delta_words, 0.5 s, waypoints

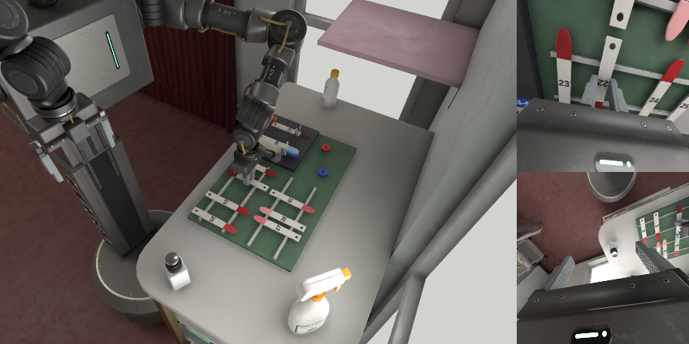R -338 548 487, 0 100 0, 63 0 78, 110. L -12 918 733, 0 100 0, -50 0 -86, 20. Base. Camera 952, 2 77 64, 100 -2 0

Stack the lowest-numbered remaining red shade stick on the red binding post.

R right 0 L right 20 up 52 away 32 ccw 31 close 5 B500500500
